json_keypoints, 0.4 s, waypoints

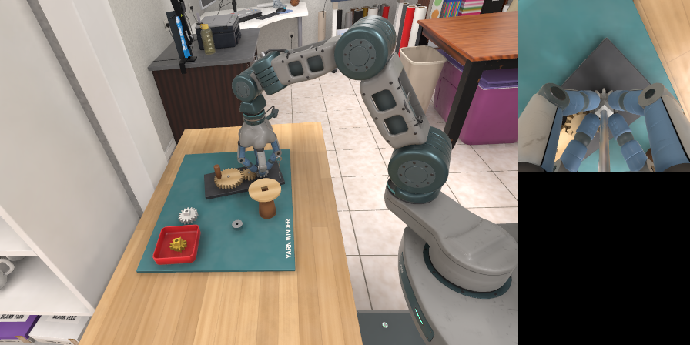R 501 -333 54, 0 0 -100, -21 98 0, 21, tips 0 -20 157, 20 0 157, 0 20 157, -20 0 157. Base. Camera 414 386 607, 10 -78 -62, -99 -5 -10
{"arm": {"points": [500.8, -332.8, 173.7, 505.0, -353.2, 53.7, 496.1, -312.9, 53.6], "thumb": [0.0, -19.8, 157.1], "index": [20.1, 0.0, 157.3], "middle": [0.0, 20.5, 157.4], "ring": [-20.1, 0.0, 157.3]}, "base": [0.0, 0.0, 0.000]}

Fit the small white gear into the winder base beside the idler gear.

{"arm": {"points": [500.9, -332.9, 172.8, 506.6, -360.9, 52.9, 494.4, -305.3, 52.8], "thumb": [0.0, -27.8, 157.1], "index": [28.1, 0.0, 157.3], "middle": [0.0, 28.5, 157.4], "ring": [-30.8, 0.0, 156.9]}}
